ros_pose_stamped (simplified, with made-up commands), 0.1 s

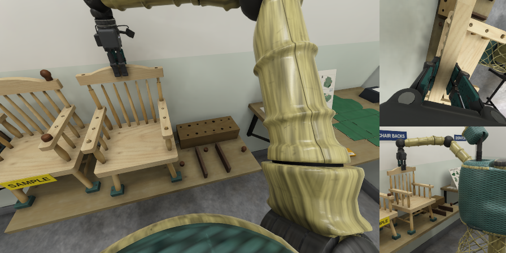R 789 -14 542, 0 1 -100, -99 17 0, 25. Base. Head -24 43. Camera 126 -34 779, 67 -29 -68, -40 -92 0
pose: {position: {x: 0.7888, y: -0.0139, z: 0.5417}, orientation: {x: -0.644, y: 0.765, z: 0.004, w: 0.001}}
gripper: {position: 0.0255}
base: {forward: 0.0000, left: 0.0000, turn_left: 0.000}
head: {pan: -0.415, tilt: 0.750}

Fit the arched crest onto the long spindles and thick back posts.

pose: {position: {x: 0.7890, y: -0.0142, z: 0.5244}, orientation: {x: -0.644, y: 0.765, z: 0.004, w: -0.001}}
gripper: {position: 0.0015}
head: {pan: -0.413, tilt: 0.749}
